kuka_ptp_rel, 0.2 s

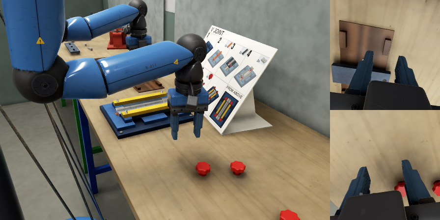R joints 9 -13 112 1 -99 -74, 349 -255 925, 0 1 -100, 91 -42 -1, 52. L joints 0 9 95 0 -104 -100, 491 215 961, 0 0 -100, -99 17 0, 37. Torso joints 832. Base. Camera -58 -713 1303, 53 72 -45, 81 -59 1

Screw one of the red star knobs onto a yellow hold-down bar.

R: PTP_REL {A1 9.34, A2 0.57, A3 -1.71, A4 0.19, A5 1.22, A6 -24.65}
